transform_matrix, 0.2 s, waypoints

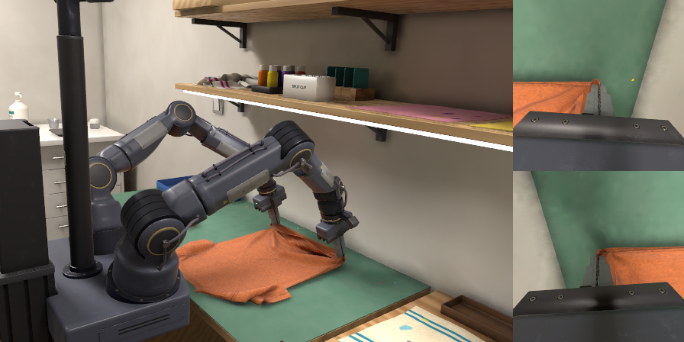R 680 -162 48, 33 0 -94, -94 0 -33, 2. L 681 151 48, 33 0 -94, 94 -1 33, 2. Base. Camera -308 -1040 615, 58 78 -24, 80 -59 4
right matrix: -0.006 -0.943 0.333 0.680 -1.000 0.005 -0.004 -0.162 0.003 -0.333 -0.943 0.048; gripper: 0.002
left matrix: 0.007 0.943 0.333 0.681 1.000 -0.007 0.001 0.151 0.003 0.333 -0.943 0.048; gripper: 0.002
base: 0.000 0.000 0.000

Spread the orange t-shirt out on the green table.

right matrix: -0.007 -0.947 0.321 0.691 -1.000 0.005 -0.006 -0.162 0.004 -0.321 -0.947 0.044; gripper: 0.000
left matrix: 0.005 0.948 0.320 0.693 1.000 -0.006 0.002 0.151 0.004 0.320 -0.948 0.043; gripper: 0.000
